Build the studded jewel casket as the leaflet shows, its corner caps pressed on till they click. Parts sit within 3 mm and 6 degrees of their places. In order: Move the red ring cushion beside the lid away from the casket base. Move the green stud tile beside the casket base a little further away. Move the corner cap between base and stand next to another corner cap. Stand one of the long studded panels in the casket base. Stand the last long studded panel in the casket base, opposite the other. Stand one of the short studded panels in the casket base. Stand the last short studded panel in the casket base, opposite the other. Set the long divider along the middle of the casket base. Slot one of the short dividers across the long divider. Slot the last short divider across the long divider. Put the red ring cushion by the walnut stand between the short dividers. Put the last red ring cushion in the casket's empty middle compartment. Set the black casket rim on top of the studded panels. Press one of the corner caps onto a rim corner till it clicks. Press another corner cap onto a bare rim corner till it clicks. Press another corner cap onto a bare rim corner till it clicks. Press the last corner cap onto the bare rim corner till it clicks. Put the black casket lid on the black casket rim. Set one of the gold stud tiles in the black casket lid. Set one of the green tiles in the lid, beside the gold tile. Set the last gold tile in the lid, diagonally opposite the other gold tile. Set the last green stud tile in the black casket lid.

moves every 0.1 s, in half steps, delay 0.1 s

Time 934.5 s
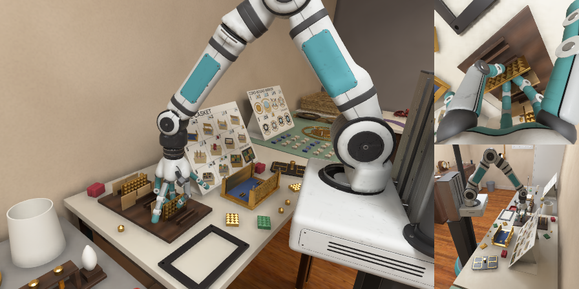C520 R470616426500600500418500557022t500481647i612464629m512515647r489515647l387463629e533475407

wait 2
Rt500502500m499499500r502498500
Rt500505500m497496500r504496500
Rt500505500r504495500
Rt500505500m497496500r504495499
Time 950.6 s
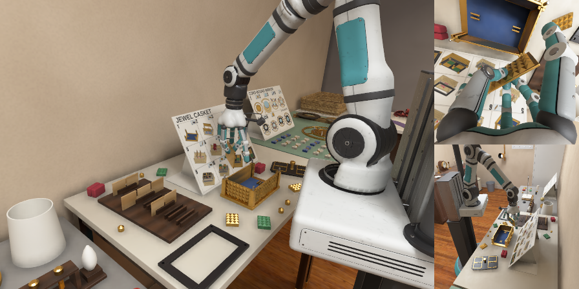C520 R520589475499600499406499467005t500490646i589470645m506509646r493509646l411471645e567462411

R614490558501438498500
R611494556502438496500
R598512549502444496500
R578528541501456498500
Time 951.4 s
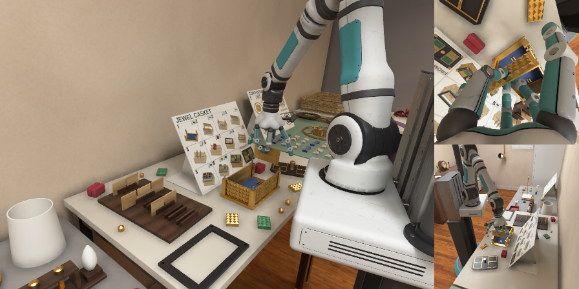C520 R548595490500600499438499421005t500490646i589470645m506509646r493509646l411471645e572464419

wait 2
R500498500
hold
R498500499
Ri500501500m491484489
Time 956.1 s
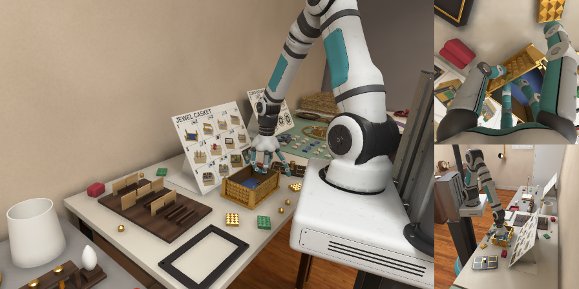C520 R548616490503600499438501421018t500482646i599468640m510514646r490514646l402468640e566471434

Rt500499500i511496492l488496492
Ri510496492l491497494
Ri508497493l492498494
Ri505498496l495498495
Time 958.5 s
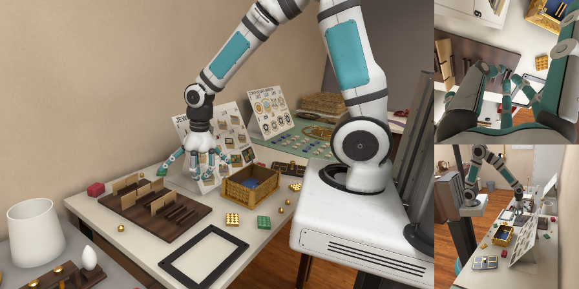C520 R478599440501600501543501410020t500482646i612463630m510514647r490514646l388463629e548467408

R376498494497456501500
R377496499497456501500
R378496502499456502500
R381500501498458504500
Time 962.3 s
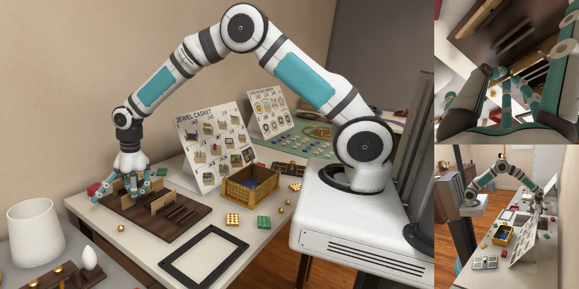C520 R436617439500600500582500443008t500488647i612463630m507510647r493510647l388463629e514494414

Rt500505500m496495500r503496500
Rt500501500m495494502r505494502
Rt500503498m496496497r503497498
Rt500507495i498501502m494493493r505494493l503501503
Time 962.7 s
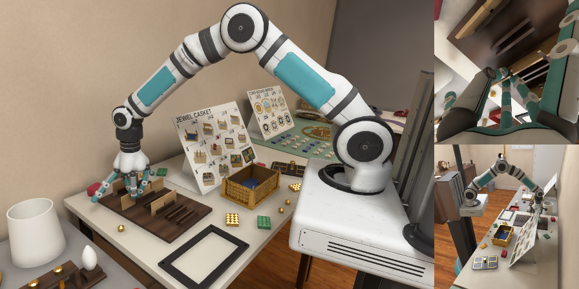C520 R436617439500600500582500443003t500490647i612463630m506507649r494507650l388463629e514494414

Rt500512493i495502505m492491491r507492490l506502505
Ri493503506m492491492l506502505
Rt500510494i493502506l506502505
Ri494502505l506502505
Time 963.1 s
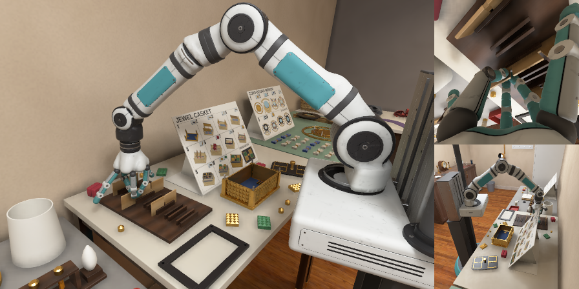C520 R436617439500600500582500443002t500492646i606466635m506507648r494507647l394465635e514494414

Ri494502505l506502504
Rl506502504
Rl506502504
R502496501l507502504
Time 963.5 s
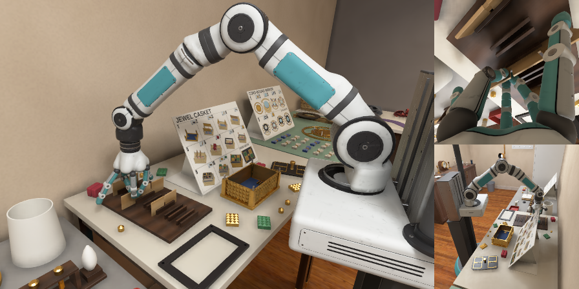C520 R436617439500600500582500443002t500492646i600468640m506507648r494508647l401468640e514494414

R502484501l507502504
R504464502
R509434500500504500500m493490493l505502502
R519412499500512500500
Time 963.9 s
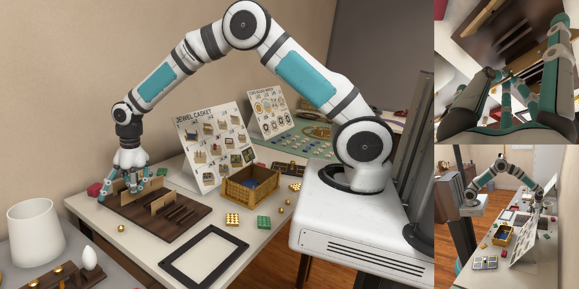C520 R436610439500600500581500442002t500492646i600468640m506507648r494508647l408470644e517490413

R553414495500536500500
R588432493500562500500
R612460491500580500500
R619484490500586500500
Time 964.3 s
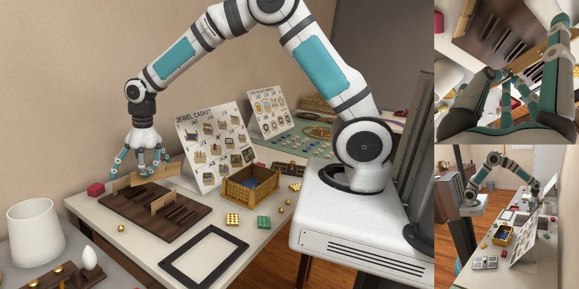C520 R452596438499600500552501415002t500492646i600468640m506507648r494508647l411471645e532476410

R622494489498588499500
R620496493498588499500
R619496499499588497500
R615494506499588497500
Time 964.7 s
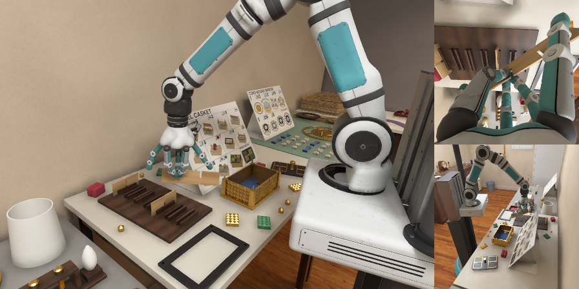C520 R481595436499600500481500402002t500492646i600468640m506507648r494508647l411471645e549466406

R611494518500588500500
R607496529500590500500
R604496539499590497500
R599494548499588497500
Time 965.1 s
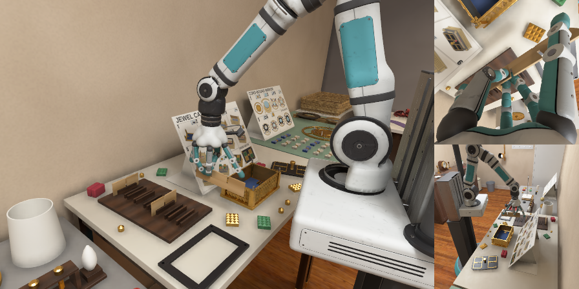C520 R500594442499600500430499428002t500492646i600468640m506507648r494508647l411471645e564462403

R595494559499588497500
R592496569501588498500m493491493r508492494
R589496579501588498500
R585494586501588498500
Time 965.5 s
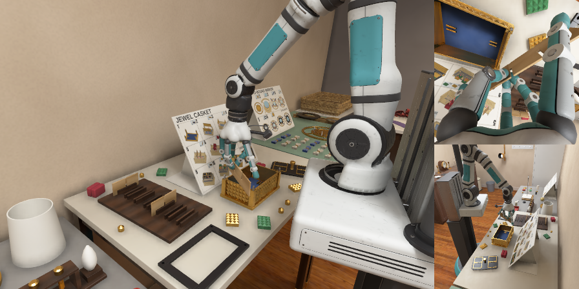C520 R522593458499600500400499494002t500493646i600468640m506508648r494508647l411471645e571460403

R583494589501588498500
R583498589501586498500
R577512581501578498500
R563524569501564498500
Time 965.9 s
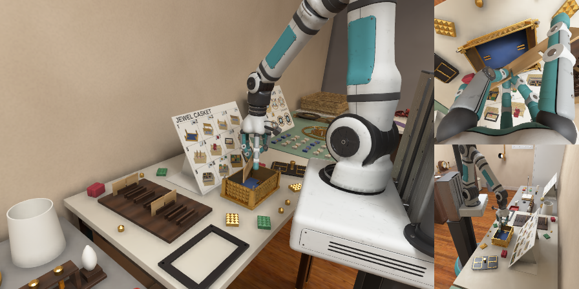C520 R539595475499600500414500552002t500493646i600468640m506508648r494508647l411471645e572461409

R536532543501540498500
R515532518501516498500
R504520505
hold
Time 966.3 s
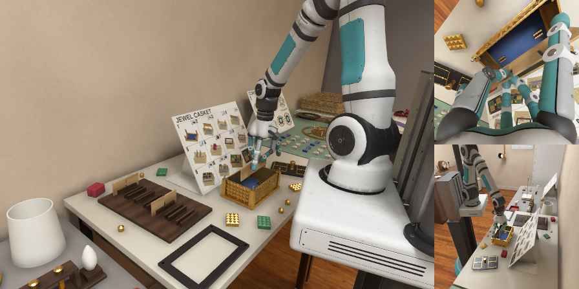C520 R542600479500600500422500562002t500493646i600468640m506508648r494508647l411471645e571463416

R500498500
hold
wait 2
R500500500
R498500499
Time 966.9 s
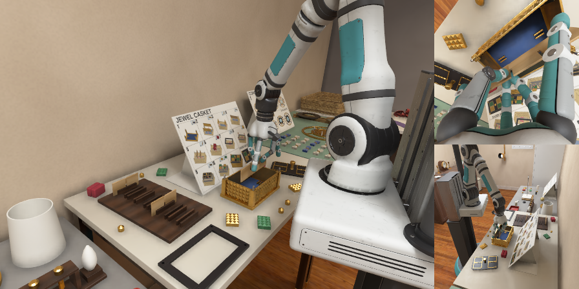C520 R542600479500600500421500562002t500493646i600468640m506508648r494508647l411471645e570463416

hold
hold
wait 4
R503498499500502504500
R503498499499502506500
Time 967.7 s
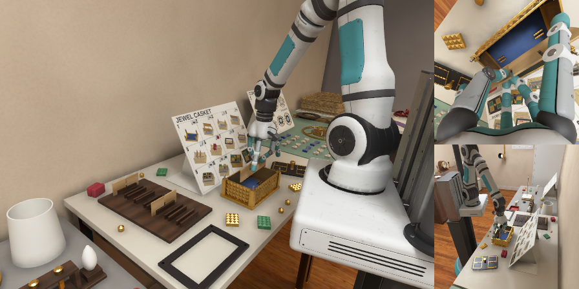C520 R542600479499600500422499562002t500493646i600468640m506508648r494508647l411471645e571463416

R503500499499502506500
R500500500499502506500
R502506501500500504500
R503512499501500503500
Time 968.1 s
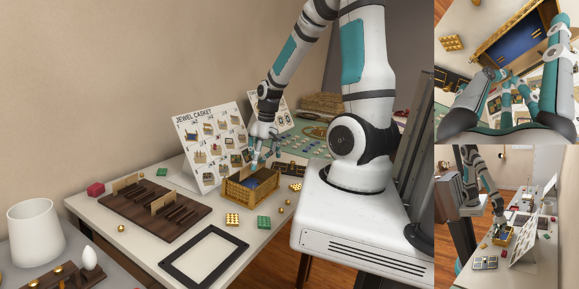C520 R542600479495600499423497563002t500493646i600468640m506508648r494508647l411471645e571463416

R501516498
R501514498
R500508500
hold
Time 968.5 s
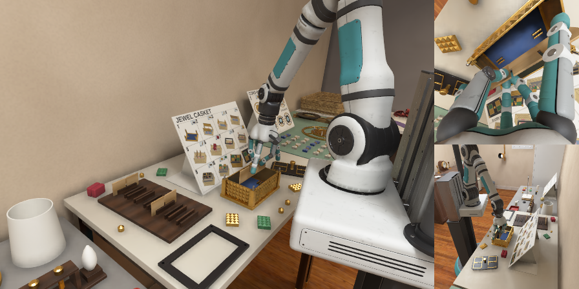C520 R542604479495600500422496563002t500493646i600468640m506508648r494508647l411471645e570464418

hold
hold
Rm492491493r509492493
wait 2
R501510498
R501524498
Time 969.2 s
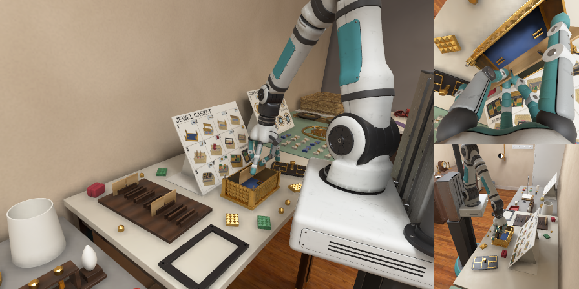C520 R542604479494600500422496563002t500493646i600468640m506508648r494508647l411471645e570464419

R500542500
R500550500502500501500
R500542500
R501528498
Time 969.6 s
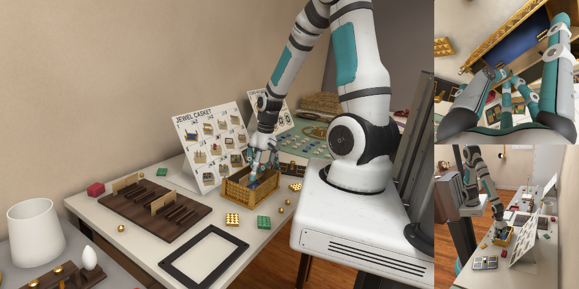C520 R542614479494600500422496563002t500493646i600468640m506508648r494508647l411471645e567467426

R502514501
R503508499
hold
hold
